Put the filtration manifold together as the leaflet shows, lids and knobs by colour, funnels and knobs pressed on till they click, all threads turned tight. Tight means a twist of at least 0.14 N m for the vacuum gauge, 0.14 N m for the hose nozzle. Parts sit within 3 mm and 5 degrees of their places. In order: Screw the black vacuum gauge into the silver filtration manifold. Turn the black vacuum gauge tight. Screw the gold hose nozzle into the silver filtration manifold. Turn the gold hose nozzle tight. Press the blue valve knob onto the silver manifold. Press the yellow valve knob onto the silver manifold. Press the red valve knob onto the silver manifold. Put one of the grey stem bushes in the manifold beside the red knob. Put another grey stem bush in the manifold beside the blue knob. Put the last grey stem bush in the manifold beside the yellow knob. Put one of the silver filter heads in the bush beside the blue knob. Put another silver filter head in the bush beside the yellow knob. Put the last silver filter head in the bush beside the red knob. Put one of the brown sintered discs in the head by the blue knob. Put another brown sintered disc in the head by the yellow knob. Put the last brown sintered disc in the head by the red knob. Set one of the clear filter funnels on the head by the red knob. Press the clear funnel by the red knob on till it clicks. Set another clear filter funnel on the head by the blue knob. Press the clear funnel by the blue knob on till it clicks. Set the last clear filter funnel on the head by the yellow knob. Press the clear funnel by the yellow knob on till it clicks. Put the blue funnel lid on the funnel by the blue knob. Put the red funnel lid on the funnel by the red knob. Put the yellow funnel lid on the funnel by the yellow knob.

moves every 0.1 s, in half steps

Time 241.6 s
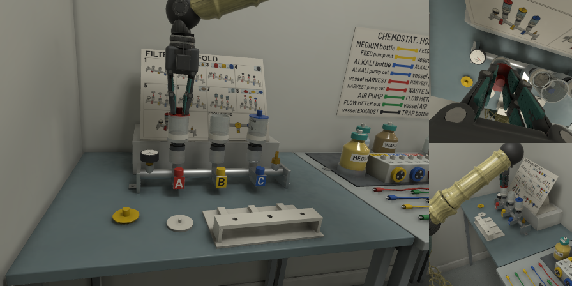C516 R478533429500600500598500522021e592437412

R498460494500500500513
R486448470
R474454442
R461478423e466472474
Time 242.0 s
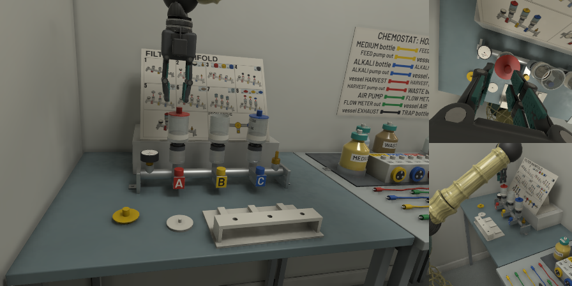C516 R475523423500600500598500522034e591432409

R458508416e454480475
R463542422
R469568435
R472580443
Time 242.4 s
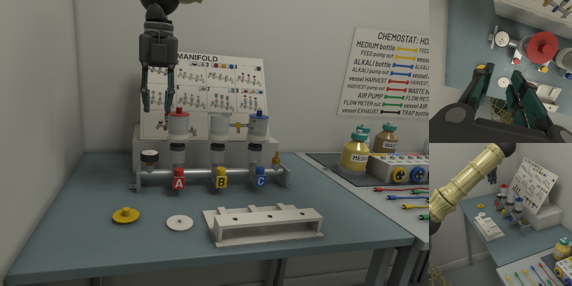C516 R467531406500600500598500522034e580431405

R473582444
R473582444e447524491
R475582446e444524488
R476584448e444528491
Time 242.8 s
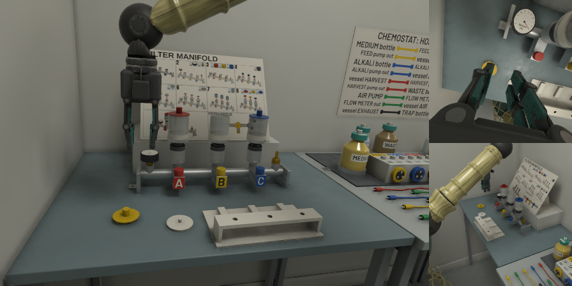C516 R461549394500600500598500522034e568437403

R476584450e444532491
R479586455e446536490
R483584463
R490570478
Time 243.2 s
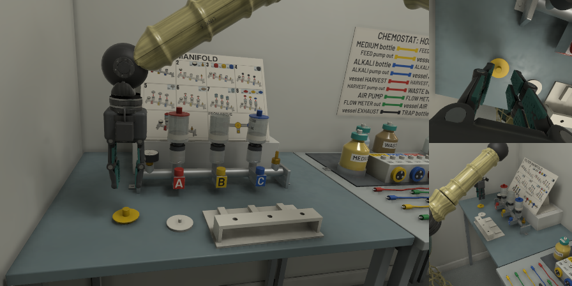C516 R456568385500600500598500522034e556445402

R497552493
R500526500
R502506499
hold
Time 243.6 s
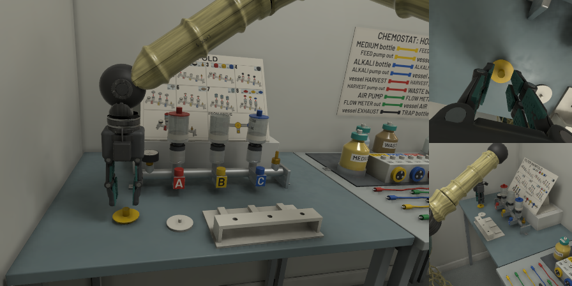C516 R456575384500600500598500522034e554449402

hold
R500514500
R501526502
R500532500
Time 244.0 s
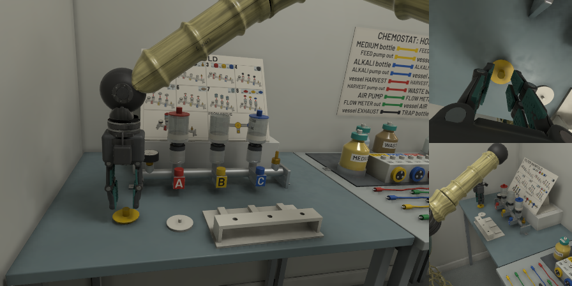C516 R456578383500600500598500522034e553450402

R500530500
R502526499e487508497
R500516500e489504496
R500506500
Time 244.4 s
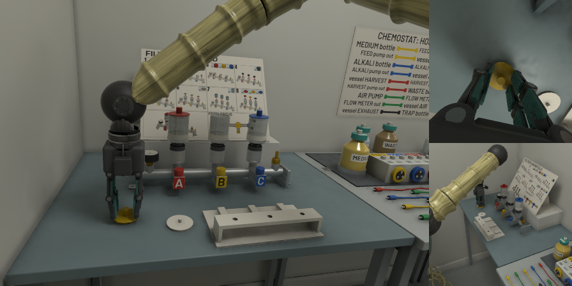C516 R456584384500600500598500522034e551453402

R500502500
hold
R499500498500500500475
hold
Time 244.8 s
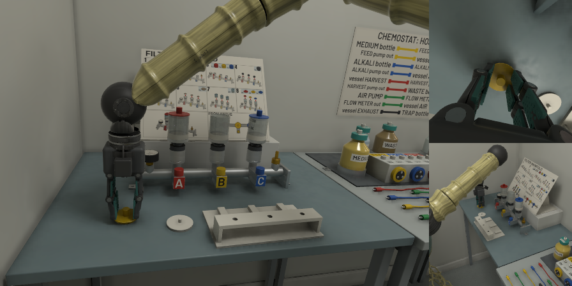C516 R456584384500600500598500522031e551453402

hold
hold
hold
R500498500500500500497
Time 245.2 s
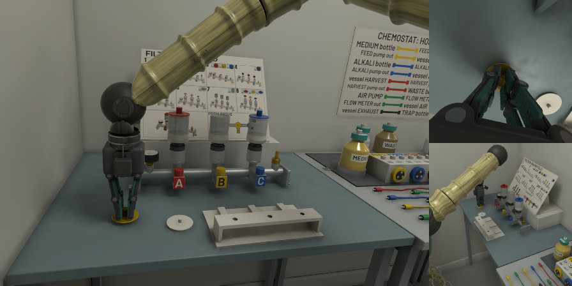C516 R456584384500600500598500522011e551453402

hold
hold
hold
R501486502
R507468505
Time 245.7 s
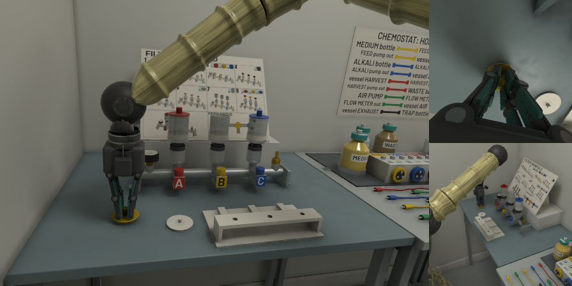C516 R456583384500600500598500522011e551452402

R517444515
R526428526
R533418535e559452509
R537414537
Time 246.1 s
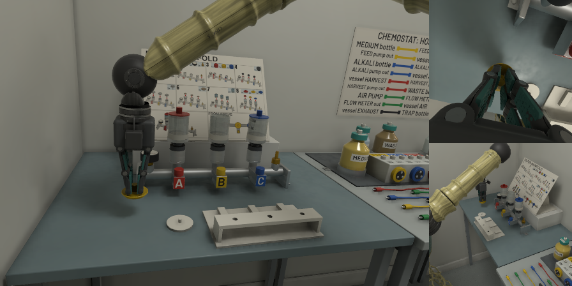C516 R461568389500600500598500522011e561444404

R539412538
R540414540
R539414543
R541416541e565464501
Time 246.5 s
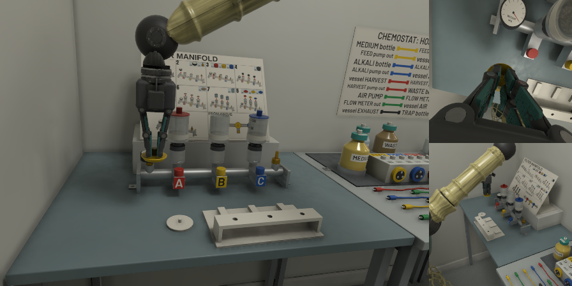C516 R470549398499600500598501522011e577436407

R541416541
R542418543
R547426549
R552434555
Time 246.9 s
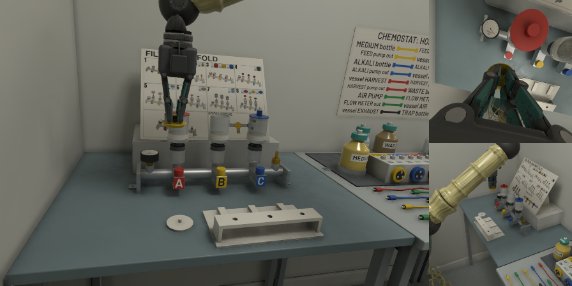C516 R480531408500600500598500522011e593430407

R559444560e572488506
R563456565e569492506
R566468570
R568480571
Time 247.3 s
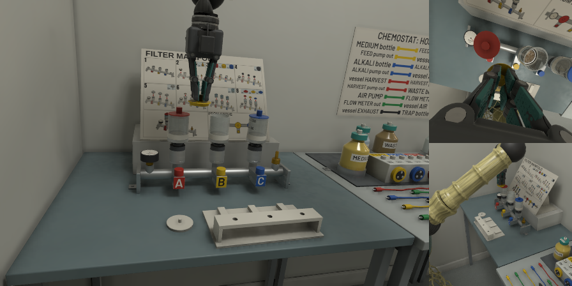C516 R493521422500600500598501522011e609428409

R566496570
R560514562
R536532538
R512540511
